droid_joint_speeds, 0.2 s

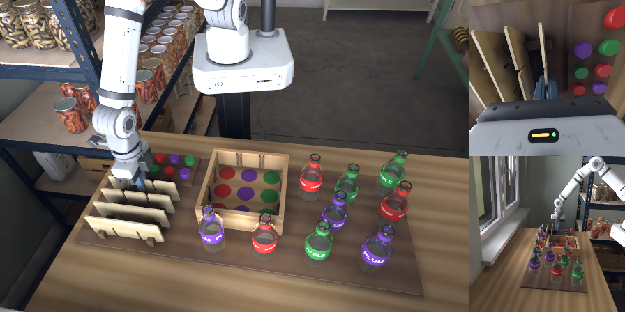R joints 27 45 101 0 34 -104, 547 -250 63, 0 0 -100, -98 22 0, 3. Torso joints 536. Camera 1067 11 702, -69 -1 -73, 4 100 -5

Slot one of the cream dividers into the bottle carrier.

[0.00, -0.10, 0.01, 0.00, 0.09, 0.00, 1.00, 0.000]
